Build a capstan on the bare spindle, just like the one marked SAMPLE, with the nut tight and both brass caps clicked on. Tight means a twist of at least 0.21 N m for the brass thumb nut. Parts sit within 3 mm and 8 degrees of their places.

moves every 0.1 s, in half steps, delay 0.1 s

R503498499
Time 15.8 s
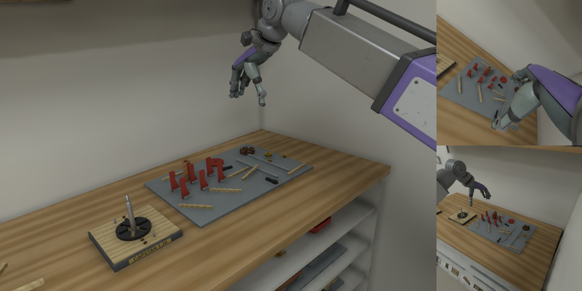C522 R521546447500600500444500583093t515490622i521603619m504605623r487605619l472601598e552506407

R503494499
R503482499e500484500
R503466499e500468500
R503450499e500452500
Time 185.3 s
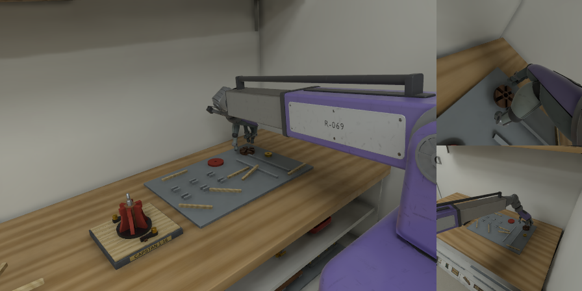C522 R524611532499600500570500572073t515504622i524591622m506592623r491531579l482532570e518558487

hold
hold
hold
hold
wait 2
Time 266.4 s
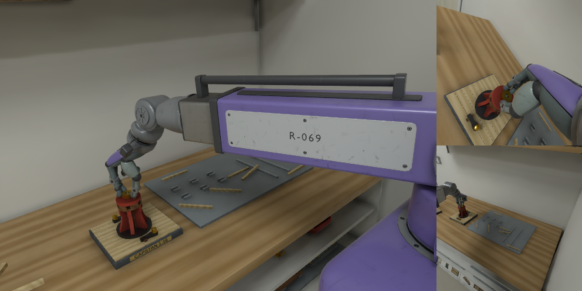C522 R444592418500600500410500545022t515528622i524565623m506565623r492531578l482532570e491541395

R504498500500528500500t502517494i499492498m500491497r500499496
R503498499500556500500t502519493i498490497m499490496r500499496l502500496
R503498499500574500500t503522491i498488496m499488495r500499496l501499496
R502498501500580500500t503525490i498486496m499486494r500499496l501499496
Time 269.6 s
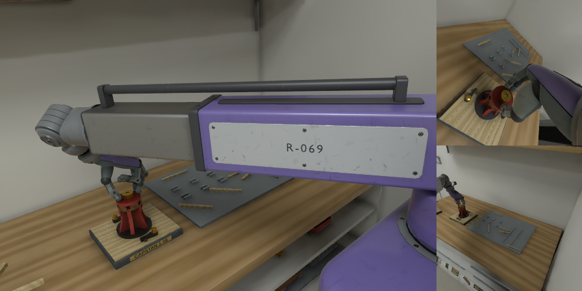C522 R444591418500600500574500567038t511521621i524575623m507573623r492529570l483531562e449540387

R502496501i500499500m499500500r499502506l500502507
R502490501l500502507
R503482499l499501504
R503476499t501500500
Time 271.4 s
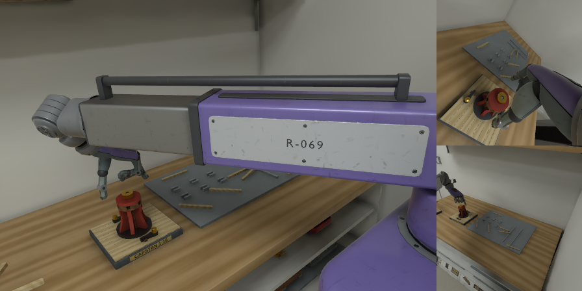C522 R444587418500600500574500567065t515491623i516603619m506540592r491531578l482532570e449536387

hold
R505500503500498500500t500503500i500497501
R510500507t501507500i500494502
R517502515500496500500t501510499i500492502
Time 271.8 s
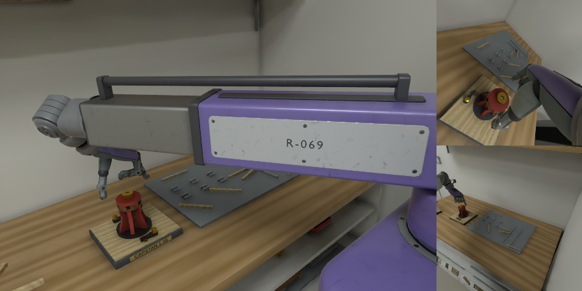C522 R444587418500600500574500567063t515492623i516602619m506537587r491531578l482532570e450536387

R528506526500492500500t500510499i500491502
R539510535500488500500t500508498i500491499
R550512545502486501500t499509492i499491494
R557514553502484501500t500511487i500491489
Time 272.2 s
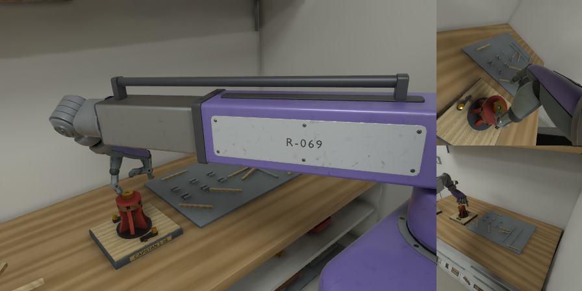C522 R450589424500600500570500572044t515504621i515590620m506537587r491531578l482532570e455538390

R561518554500482500500t501509488i501491486
R561522550500482500500t501509491i501490490
R560528547500482500500t501509495i501490495
R560532547502482501500t501510496i501490498
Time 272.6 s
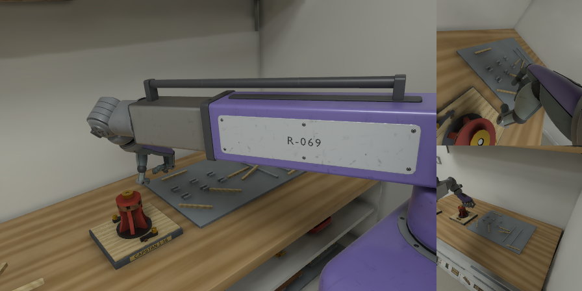C522 R461593434500600500561500580025t516517607i516577606m506537587r491531578l482532570e468541397

R558534546502482501500t501510498i501491499
R561534545502482501500t501509499
R561534544500484500500t500502500i500495500
R562532542500484500500i500497500
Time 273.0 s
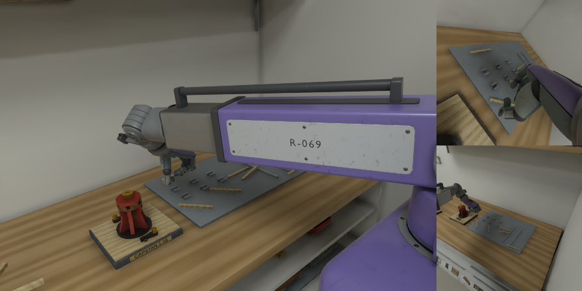C522 R472600443500600500550500587009t517528604i518567605m507537587r491531578l482532570e481547402

R562534542502482501500t500500499
R563534540502482501500t500503500
R564534538502482501500t500501499i500497499
R565534536500482500500t501505498i502492497m500499497r500499497l501500498
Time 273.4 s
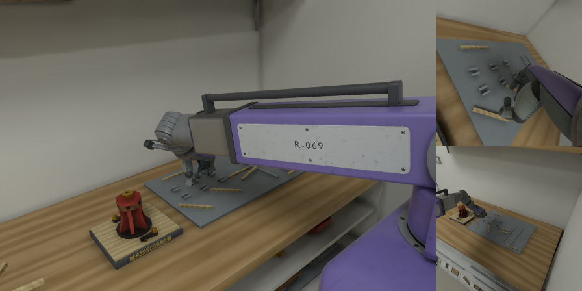C522 R485607452500600500539500592007t517529604i518565605m507537587r491531578l482532570e494553408

R565534536500480500500t500502500i500499500m500499500r500500499l500500501
R560532532502482501500t500501501i499503501
R556526528503484499500m500500501r500500501
R544520520503488499500
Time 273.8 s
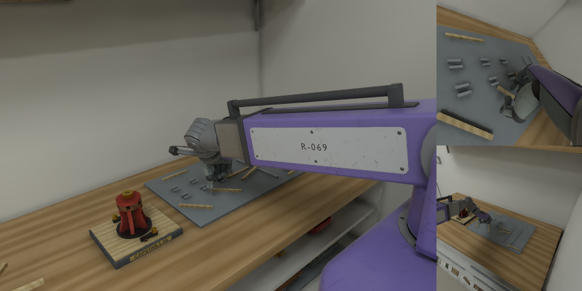C522 R497614459500600500527500596003t517532604i518563605m507536587r491531578l482532570e508558412

R529512513500492500500
R516508508l501501500
R507502503
hold
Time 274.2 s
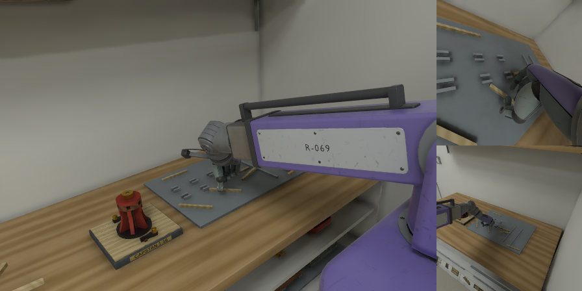C522 R502617461500600500522500598004t517531604i518565605m507536587r491531578l482532570e515561414

hold
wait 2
R502512501
R501526503
R503532503501498498500
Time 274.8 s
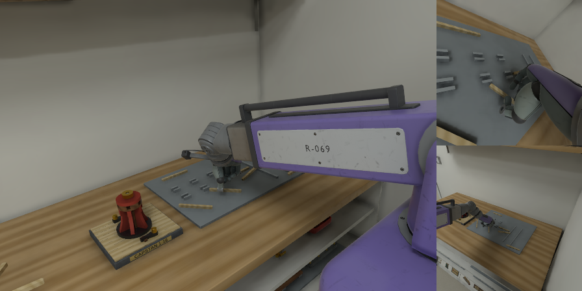C522 R502619461500600500522500598004t517531604i518565605m507536587r491531579l482532570e515562414

R502528501
R503518499
hold
Rt500503500i500497501
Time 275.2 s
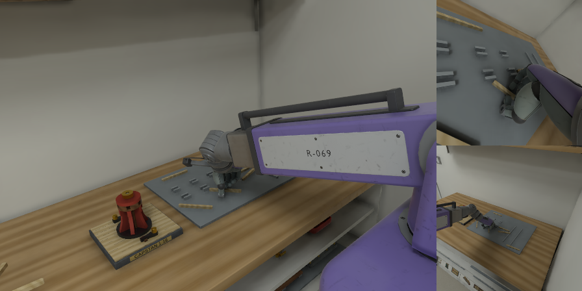C522 R502623462501600501521499598004t518531604i518564604m507536587r491531579l482532570e515566415

Rt500505500i500496500
hold
Ri500496500
Ri500496500
Rt500501500
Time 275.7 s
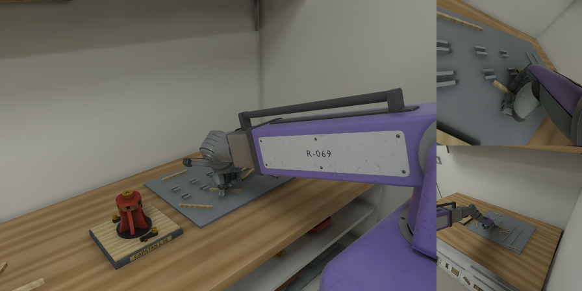C522 R502623462501600501521499598000t517535604i519561603m507536587r491531579l482532570e515566415

Rt500502501i500496500
Rt500501501i500500501
Rt500501499i500499499m500500499r500500498l500500499
Rt501503498i501497498m500498496r500499496l501499496
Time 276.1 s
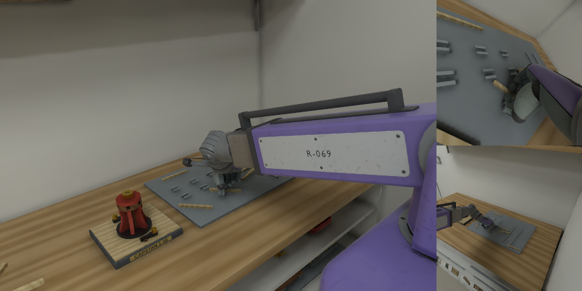C522 R502623462501600500521499598000t517537604i519557603m507536587r491531579l482532570e515566415

Rm500498496r500499496
Rt501503499i501496499m500498496r500499496l502499496
Rt500503499m500498496r500499496l502500496
Ri500496499m500498496r500499496l501500496
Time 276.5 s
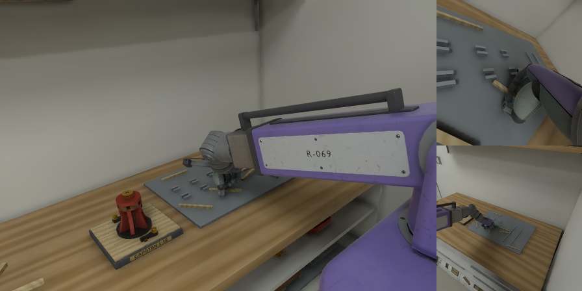C522 R502623462501600500521499598000t518538603i520557602m507534583r491530575l483531566e515566415

Rm500499496r500499496l501499496
R500500500m500499496r500499496l500499496
R502490501m500499496r500499496l500500496
R502478501m500499496r500499496
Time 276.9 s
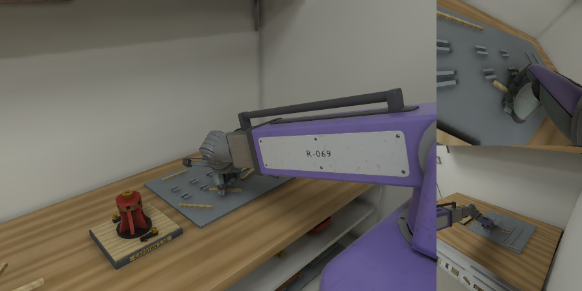C522 R502623462501600500521499598000t517538603i519557603m507532578r492529571l484531561e515566415

R503468499m500500496r500500496l500501498
R501466498
R501478498m500500497r500500497
hold
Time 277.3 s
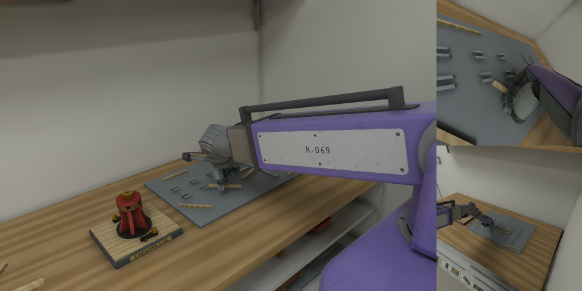C522 R502618461501600500521500598000t517538603i519557603m507532573r492529566l483531557e515562415

R502498501m500501498r500500497
hold
hold
R487494499499490502500
R470490497499476502500
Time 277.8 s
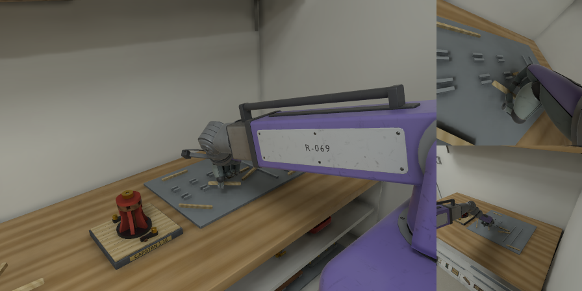C522 R502617462501600500521500598000t517538603i519557603m507533570r492528564l483532556e515561415

R443482494500456500500
R421478490500440500500
R406474485500428500500
R402474479499424502500
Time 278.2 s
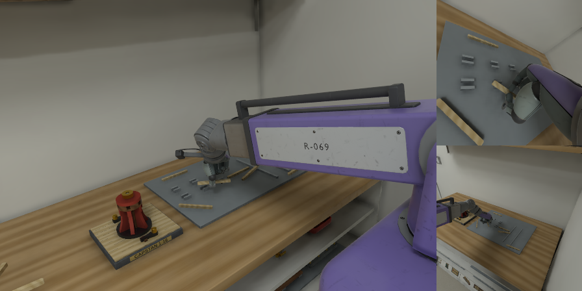C522 R494615461501600500501500600000t517538603i519557603m507533570r492528564l483532556e512559414

R406476474497422501500
R408476471497422501500
R411476468497422501500
R413476464499424502500
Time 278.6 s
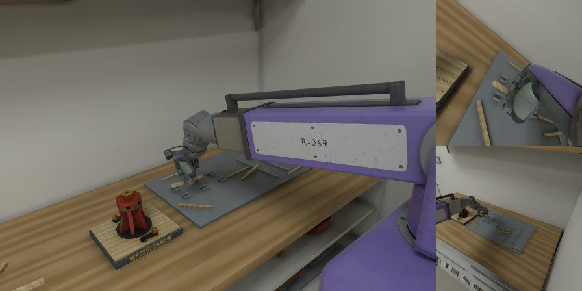C522 R472610456502600499446502584000t517538603i519557603m507533570r492528564l483532556e506555416

R416476462499424502500
R420476459497422501500
R427478458497422501500
R432478456497424501500
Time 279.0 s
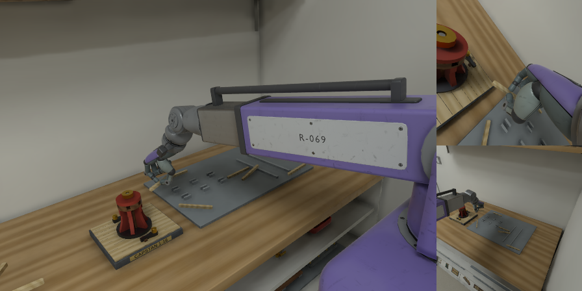C522 R456605449504600501411503546000t517538603i519557603m507533570r492528564l483532556e498551421

R441480460497432501500
R454484466497442501500
R467490476497456501500
R481492485497472501500
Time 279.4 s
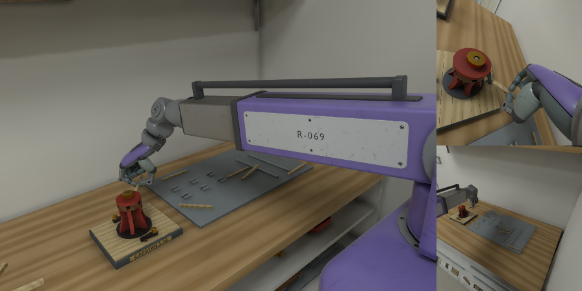C522 R443602441504600502400504500000t517538603i519557603m507533570r492528564l483532556e487549426

R493494492
R500496496
hold
hold
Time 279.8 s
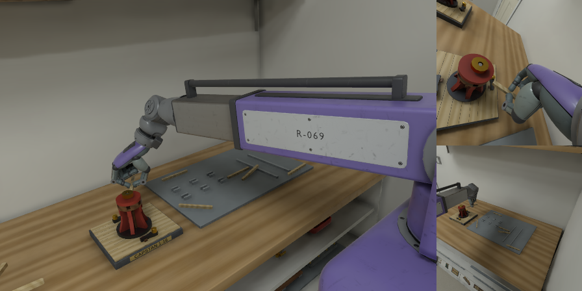C522 R440601439503600501401503488000t517538603i519557603m507533570r492528564l483532556e484548428

R503498499500498500500
hold
R502498501500500500500
hold
hold
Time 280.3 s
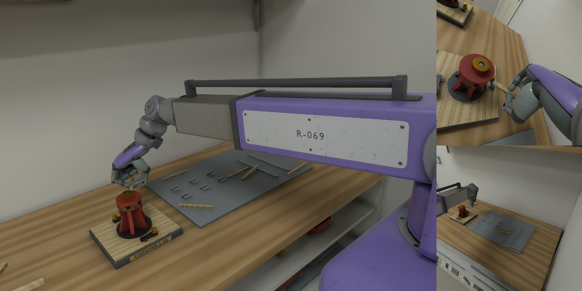C522 R441601439503600501401503487000t517538603i519557603m507533570r492528564l483532556e484548428

hold
R503496495500498500500
R502496492i501495497
R500496491
R501496494
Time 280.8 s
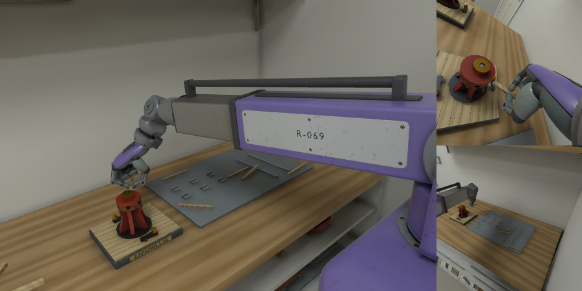C522 R440601438503600501401504487000t517538603i519557603m507533570r492528564l483532556e484548427

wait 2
R504498500
hold
R503498499
R502498496
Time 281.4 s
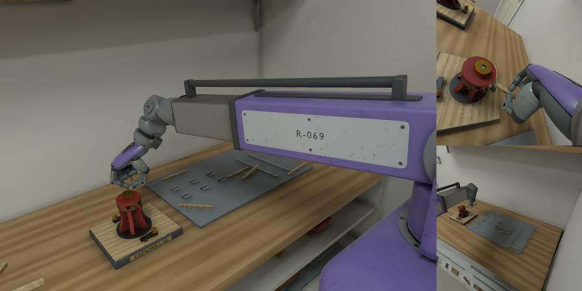C522 R440601437503600501401504487000t517538603i519556603m507533570r492528564l483532556e484548427

R503498493498500499500
R503498493
hold
hold
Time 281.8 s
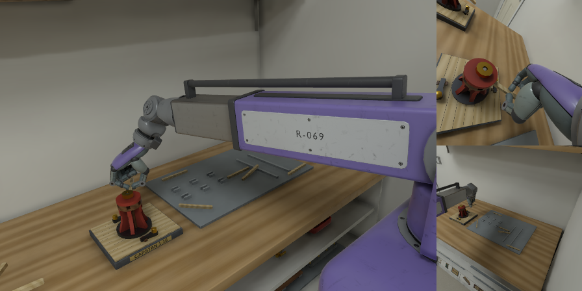C522 R440601436504600500401504487000t517538603i519556603m507533570r492528564l483532556e484548426

R503498499
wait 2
R505498494
R506498487500502500500
R508498482
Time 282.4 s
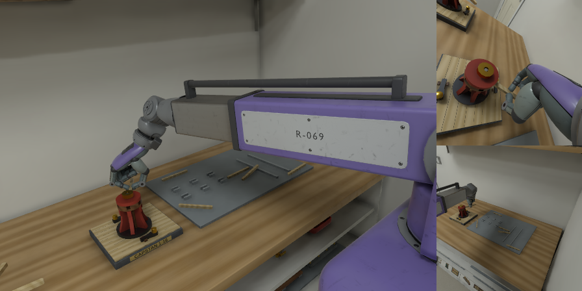C522 R441601435504600500401504487000t517538603i519556603m507533570r492528564l483532556e484548426

R507500479500504500500
R507500481
R505500485t501502499i501497498
Rt500501500i500499500r500500499
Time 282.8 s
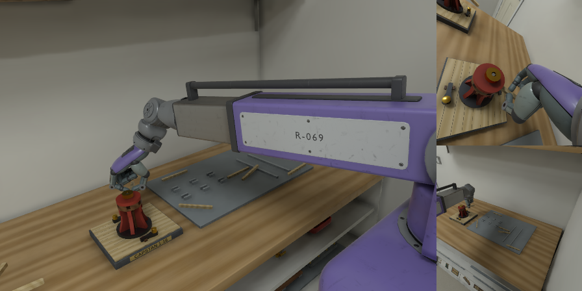C522 R442601432504600500401504489000t517538603i519556603m507533570r492528564l483532556e485548422

R503500495t500499500i500501500r500500501
Rr499500500
Rt500499500r500500499
Rt501498500i500501500r500500499
Rt500496500i499503501m500500501r501500500
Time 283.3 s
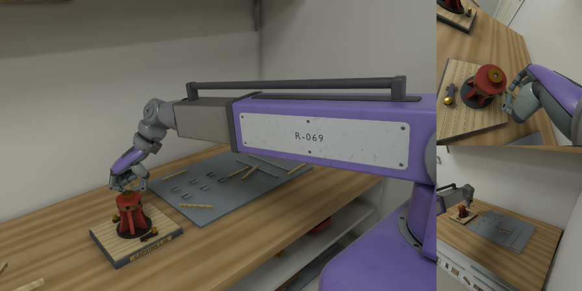C522 R442602431504600500401504489000t517537604i519558603m507533570r492528565l483531556e486548421

Rt501494501i499506501m500500503r500500503l500500502
Rt500497500m500501510r500499505l500500508
Ri500502500m500501506r499502508l499500510
Rm499503510r499501506l500500505
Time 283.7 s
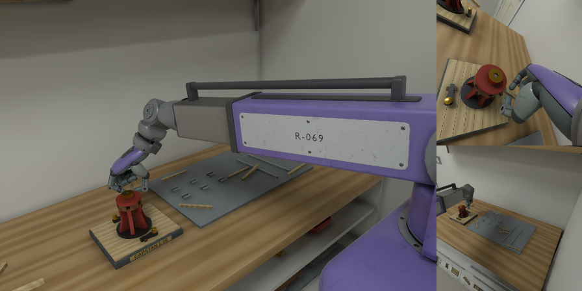C522 R442602431504600500401504489001t518532604i518562604m507533572r492528567l483531558e486548421

Rm499502507l500500505
Rm500502507r500501503l500500504
hold
R503496499m500501502r500501502
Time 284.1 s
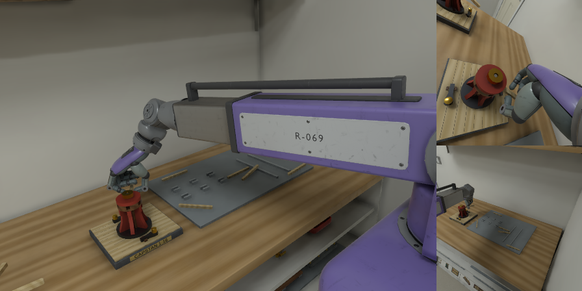C522 R442602431504600500401504489003t518532604i518563604m506535584r491530575l482531567e486548421

Rr500501502l500501502
hold
Rl500501502
R504490502t500499500i500501500
R505474503
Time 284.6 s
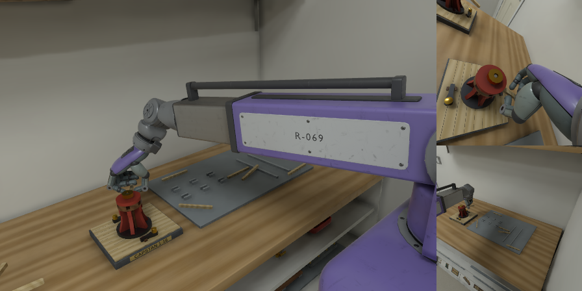C522 R442601431504600500401504489003t518532604i518563604m506536586r492531578l482532570e486548421

R526468521500506500500
R559478549502518501500
R589498574504526502500
R605516583504530502500
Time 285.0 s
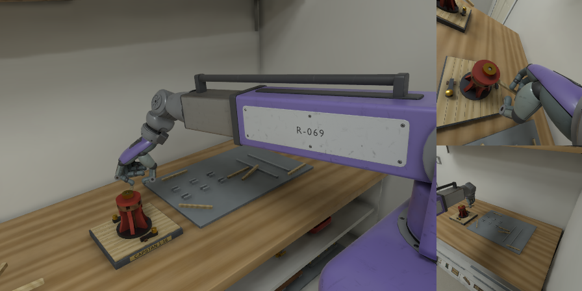C522 R449597437504600501400504497004t518531604i519564604m506536586r492531578l482532570e490544423

R609526583504530502500
R610530581504530500500
R613528580505530498500
R614530577505530498500
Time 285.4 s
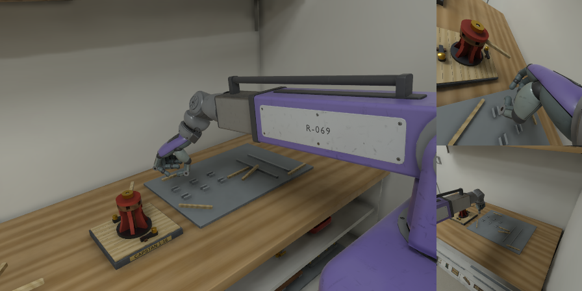C522 R470602454503600502401502517004t518531604i519564604m506536586r492531578l482532570e509548430

R617530576505532498500
R619530572507532499500
R618530570505532498500
R619530566505530498500
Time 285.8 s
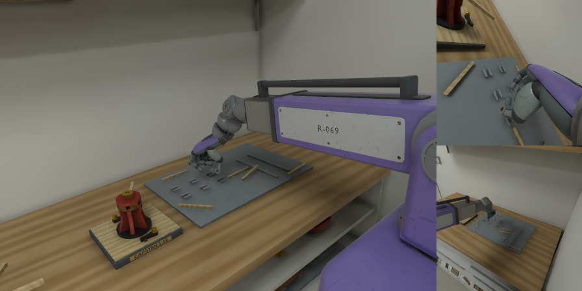C522 R493609468504600504407502538004t518531604i519564604m506536586r492531578l482532570e527553436

R620528564505530498500
R619528561505530498500
R604524552505526498500
R578520536503520497500
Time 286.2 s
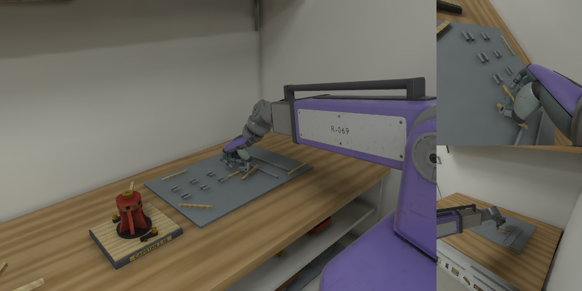C522 R516614481505600506417501556004t518531604i519564604m506536586r492531578l482532570e544558442

R546510519503512497500
R520504509
hold
hold
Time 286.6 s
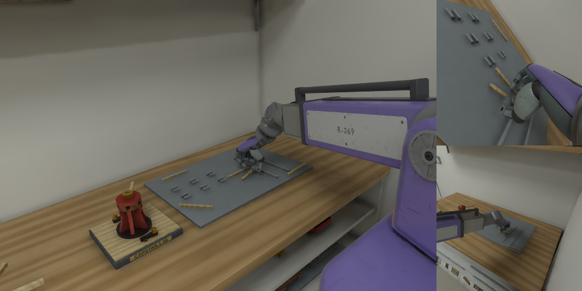C522 R524617485506600507421501562004t518531604i519564604m506536586r492531578l482532570e552561443

R501498498
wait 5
R498498499
hold
hold
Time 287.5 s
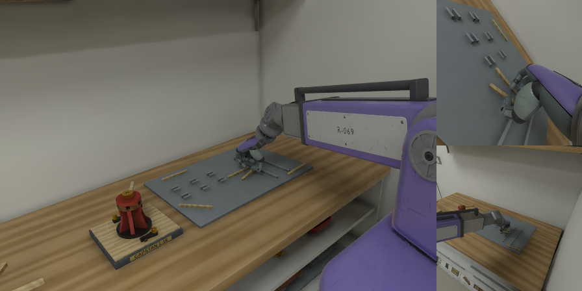C522 R524617485507599507421501562004t518531604i519564604m506536586r492531578l482532570e551561443

hold
R503512499
R501522498500502500500
R500528500
R501526498
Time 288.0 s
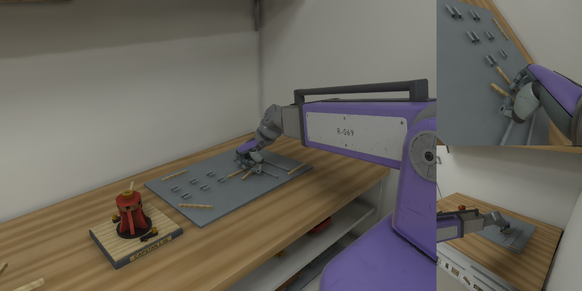C522 R524619485507599507421501562004t518531604i519564604m506536586r492531578l482532570e551563443

R503518499
hold
hold
Rt500501500i500499500
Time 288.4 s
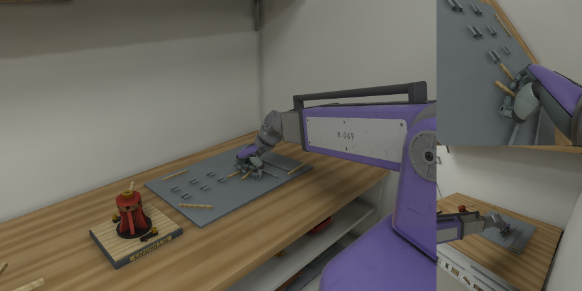C522 R524622485507599507422501562004t518531604i519564604m506536586r492531578l482532570e551566443

Rt500505500i500496500
hold
Ri500496500
Rt500502500i501496499
Rt500502500i501496499
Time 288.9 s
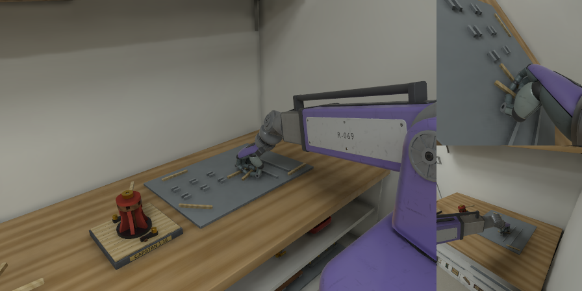C522 R524622485507599507422501562000t518535604i519560604m506536586r492531578l482532570e551566443

Rt500502500i501496499
Rt500501500i499500500
Rt500501499i500498499m500500499r500500498l501500499
Rt501503497i501496497m500498496r500499496l502499496
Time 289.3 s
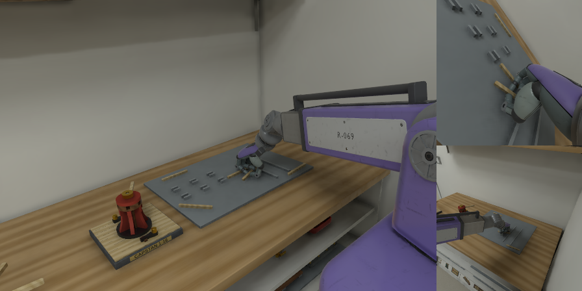C522 R524623485507599507422501562000t518537604i519557604m506536586r492531578l482532570e551566443

R500496500
R500486500t501504498i501495498m500498496r500499496l502499496
R500474500t500504499m500498496r500499496l501499496
R501466498m500499496r500499496l501499496
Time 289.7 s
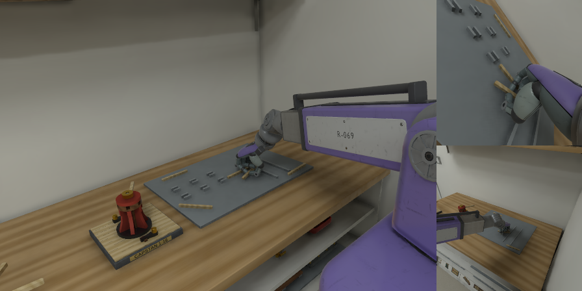C522 R524622485507599507422501562000t518538603i520556603m506534582r492530575l483531566e551565443

R501468498m500499496r500499496l501499496
R501480498m500499496r500499496l501500497
Rm500499496r500499496l501500497
Rm500499496r500499496
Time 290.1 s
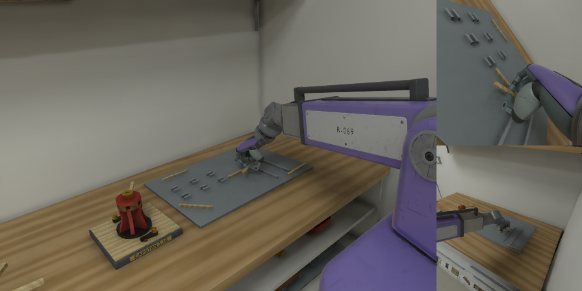C522 R524616485507599507422501562000t518538604i520556603m506533577r492529570l484530560e551561443

Rm501499496r500499496l500501498
hold
R501500489497502501500m500500497r500500497l500501499
R500506471492504503500
R498512457489506506500
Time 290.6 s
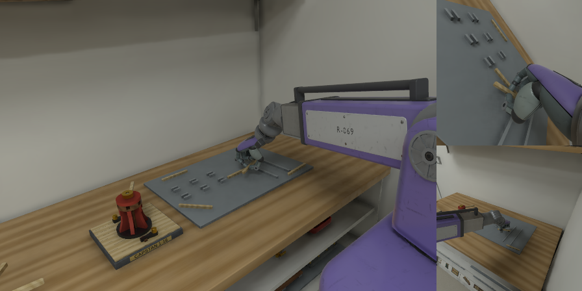C522 R524616484507600507422501563000t518538604i520556603m507532572r492528566l484531557e551561443

R498520453488508508500m500501499r500501498
R498518462489506504500
R500512480495504502500
hold
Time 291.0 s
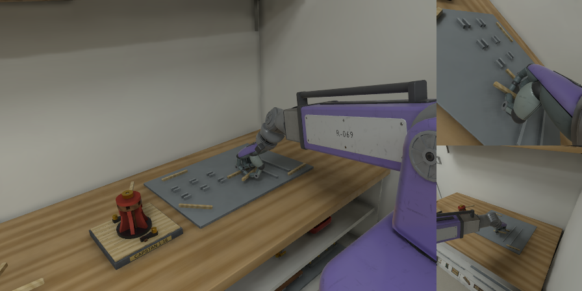C522 R523619477503600500425503566000t518538604i520556603m507532570r492528565l483531557e552563437

hold
hold
hold
R503506499
R504512500
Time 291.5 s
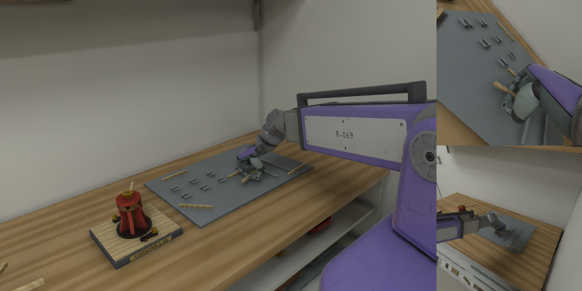C522 R523620475503600498425503566000t518538604i520556603m507533570r493529565l483531557e552563437

R504516500
R502514501
R500508500
hold
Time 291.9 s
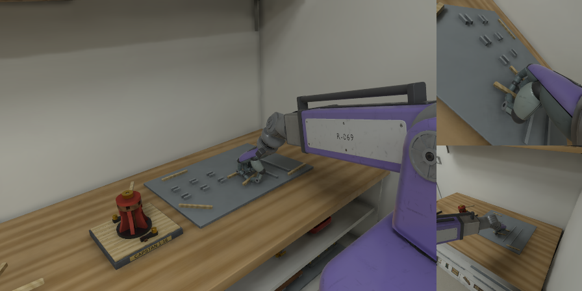C522 R524623475503600498425503566000t518538604i520556603m507533570r493529565l483531557e552565437

hold
Rt500502499i500498499
R501502498t500500501i500500501r500500499
Rt500499500i500501500r500500499
Rr499500500
Rt500498500i500501500r499500500
